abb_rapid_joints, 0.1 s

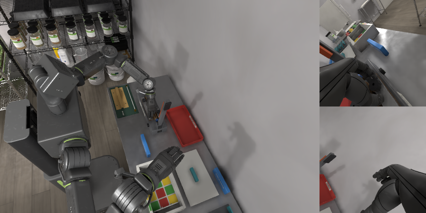R joints 148 96 -93 113 112 -75 0, 380 -368 1344, 44 23 -87, 76 41 50, 81, tips 13 -10 103, 18 89 104, 3 90 105, -11 90 102, -24 88 86. L joints 90 40 -109 92 124 -49 -64, 490 95 934, 0 2 -100, 15 99 2, 30, tips 13 -18 105, 20 -61 106, 5 -61 105, -9 -33 55, -18 -33 49. Torso joints 757. Base. Camera 233 -575 1978, 26 54 -80, 93 -35 7
T_ROB_R: MoveAbsJ [148.3,96.3,-92.9,113.3,112.3,-74.8,0.1], vmax, fine, tool0;
T_ROB_R: g_MoveTo 80.6;
T_ROB_R: Set_thumb [12.5,-10.4,103.3];
T_ROB_R: Set_index [17.7,89.0,104.3];
T_ROB_R: Set_middle [3.3,89.6,105.3];
T_ROB_R: Set_ring [-10.5,89.9,102.2];
T_ROB_R: Set_little [-23.7,87.8,85.8];
T_ROB_L: MoveAbsJ [90.4,39.8,-109.3,92.2,123.5,-49.5,-63.5], vmax, fine, tool0;
T_ROB_L: g_MoveTo 30.3;
T_ROB_L: Set_thumb [12.8,-17.7,104.8];
T_ROB_L: Set_index [19.8,-60.5,105.5];
T_ROB_L: Set_middle [4.7,-60.8,105.5];
T_ROB_L: Set_ring [-8.7,-33.4,54.6];
T_ROB_L: Set_little [-18.1,-32.8,48.7];
Set_torso [756.6];
Set_base [0.0,0.0,0.0];

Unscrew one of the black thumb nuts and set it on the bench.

T_ROB_R: MoveAbsJ [148.3,96.5,-92.9,113.5,112.3,-74.8,0.1], vmax, fine, tool0;
T_ROB_L: MoveAbsJ [87.1,29.1,-105.3,75.8,129.9,-75.4,-98.4], vmax, fine, tool0;
T_ROB_L: g_MoveTo 29.4;
T_ROB_L: Set_thumb [12.9,-19.3,104.9];
T_ROB_L: Set_index [19.7,-60.4,105.6];
T_ROB_L: Set_middle [5.3,-59.3,105.4];
T_ROB_L: Set_ring [-8.7,-33.4,54.9];
T_ROB_L: Set_little [-17.4,-32.9,49.4];
Set_torso [757.6];
